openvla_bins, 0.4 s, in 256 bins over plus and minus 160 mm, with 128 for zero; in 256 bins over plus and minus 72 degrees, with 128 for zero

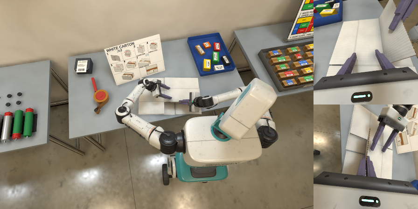R 177 -17 1316, -50 -1 86, 1 -100 0, 3. L 95 -89 1403, 71 21 67, 13 90 -42, 75. Base. Camera 1264, 1 -42 -91

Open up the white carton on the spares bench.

128 128 128 128 128 128 0 129 114 101 113 120 120 72 128 128 128
